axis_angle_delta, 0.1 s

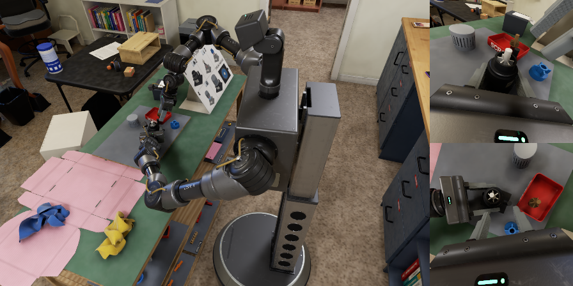R 562 -240 113, 41 13 -90, 40 -91 5, 50. L 600 -205 39, 31 -89 -33, -94 -33 0, 58. Base. Camera 37 776 968, 18 -70 -69, -98 -21 -4

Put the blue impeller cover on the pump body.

right position: -2.1 -2.0 -1.1; rotation: -0.37 0.78 0.50 11.1; gripper: 5.9
left position: 0.1 0.1 -0.4; rotation: 0.86 0.39 0.34 0.6; gripper: 4.6
